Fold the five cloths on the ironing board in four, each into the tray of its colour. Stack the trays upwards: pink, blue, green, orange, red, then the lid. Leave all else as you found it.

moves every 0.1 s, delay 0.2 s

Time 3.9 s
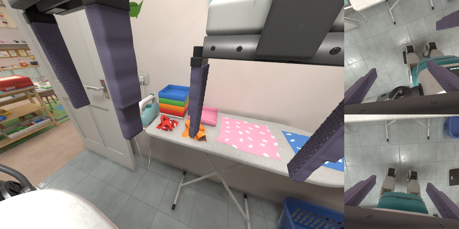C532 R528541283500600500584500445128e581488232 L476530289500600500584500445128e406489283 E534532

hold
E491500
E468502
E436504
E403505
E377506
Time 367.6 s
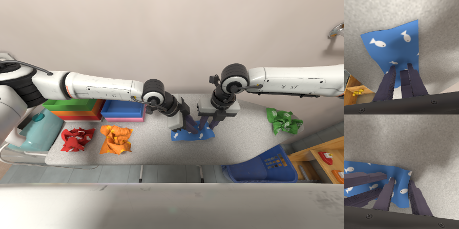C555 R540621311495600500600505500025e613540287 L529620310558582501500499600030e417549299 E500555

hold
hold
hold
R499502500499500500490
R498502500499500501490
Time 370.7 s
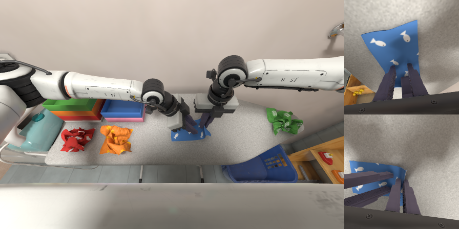C555 R537616311496600500600504500007e610537289 L524616310557582501499500600030e412547297 E500555

R498488500 L466476501500500506500
R496484500 L464476502499500507500
R494481500 L461476502499501507500
R493478501 L459475502499501507500
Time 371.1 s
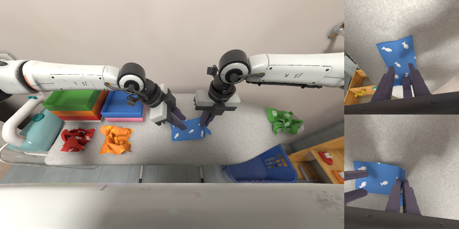C555 R536611311497600500600503500007e609535289 L511606310552585501499499600035e402539292 E500555

R493476501501501500500 L457474502499500508500e479479483
R492474501502501501500 L456474503500500509500e482479483
R490472502502500502500 L455474503500500509500e484483483
R488471503 L454475504500500509500e484485482
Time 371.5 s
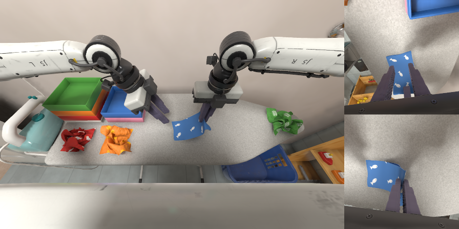C555 R533600312496600502600504500007e608530290 L490593311541591500499500600035e392531284 E500555

R487472503501500502500 L452477504500500509500
R485473504502500502500 L451478504499500510500
R484473507503500503500 L451479504499500510500
R482474508503500503500e489485503 L450480505500500509500
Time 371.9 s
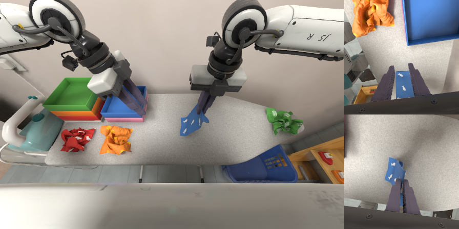C555 R528589313493600504600507500007e604525291 L472584312531595500499500600035e385526276 E500555

R480475510503500503500 L449483505500500509500
R478478511503500503500 L449487505500500508500
R476482513504500504500 L450493505500500508500
R474484514504500504500 L451497505500500508500e490501484
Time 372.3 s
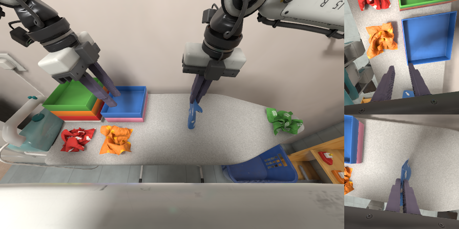C555 R519577317489599508599511501007e598519293 L450576314519598500500500600035e379524268 E500555

R472486515504500504500 L453499505500500507500e491500484
R469488516505500504500 L455500505500500506500
R468490516505500504500 L456500505500500506500
R467492516504500504500 L458500504500500506500
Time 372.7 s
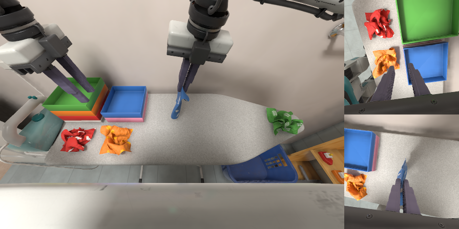C555 R508571323483598514599517501007e589516296 L429574316509600500500500600035e375525261 E500555

R468493517504500504500 L461500504500500505500
R470495515503500504500 L466501504500500505500
R482498509 L479501503
R494500503501500501500 L493500501
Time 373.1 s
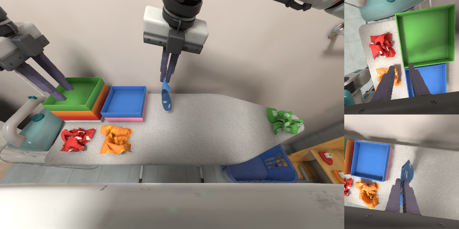C555 R492567331477595520597522503007e579516299 L410574318501600500500500600035e372527256 E500555

hold
hold
hold
hold
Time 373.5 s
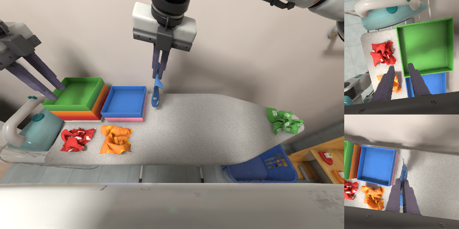C555 R490567332477595520597523503007e577516299 L408574318500600500500500600035e372527256 E500555

hold
hold
hold
hold
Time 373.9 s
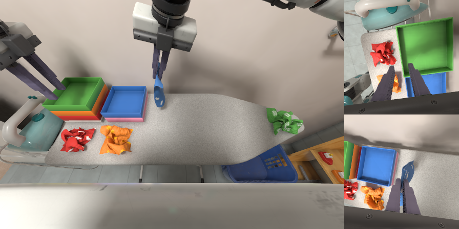C555 R490567332477595520597523503007e578516299 L408574318500600500500500600035e372527256 E500555

hold
hold
hold
hold
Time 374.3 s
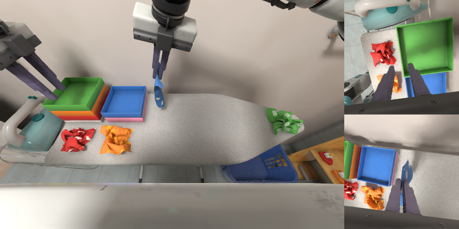C555 R490567332477595520597523503007e578516299 L408574318500600500500500600035e372527256 E500555

hold
hold
hold
hold
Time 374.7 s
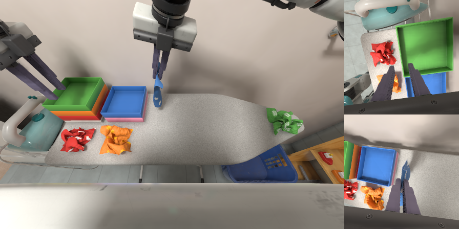C555 R490567332477595520597523503007e578516299 L408574318500600500500500600035e372527256 E500555

hold
hold
hold
hold
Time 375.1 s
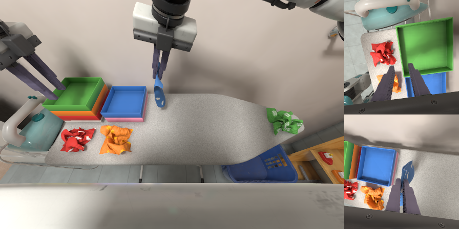C555 R490567332477595520597523503007e578516299 L408574318500600500500500600035e372527256 E500555

hold
hold
hold
hold
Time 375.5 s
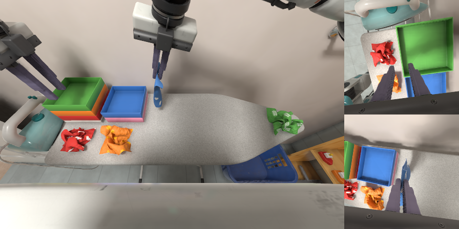C555 R490567332477595520597523503007e578516299 L408574318500600500500500600035e372527256 E500555

hold
hold
hold
hold
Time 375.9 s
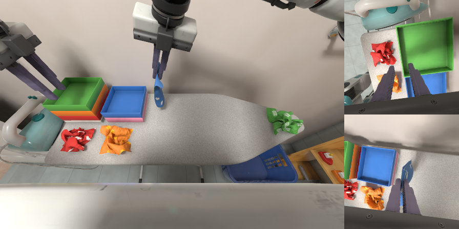C555 R490567332477595520597523503007e578516299 L408574318500600500500500600035e372527256 E500555

hold
hold
hold
hold
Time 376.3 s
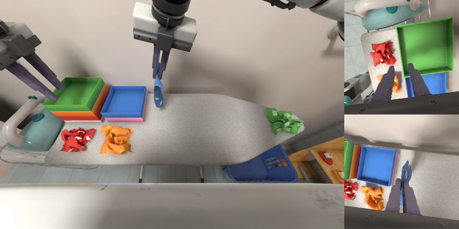C555 R490567332477595520597523503007e578516299 L408574318500600500500500600035e372527256 E500555

hold
hold
hold
hold
